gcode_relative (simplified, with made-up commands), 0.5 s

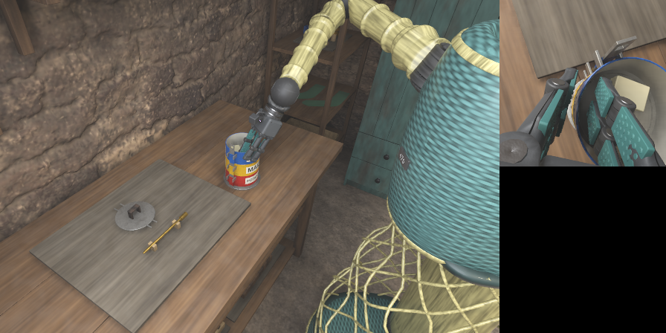R 565 -257 154, 43 23 -88, 45 -89 -1, 24. Base. Camera 534 633 824, 2 -77 -63, -100 -6 4

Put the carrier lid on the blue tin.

G91 G1 X0.2 Y0.3 Z27.6
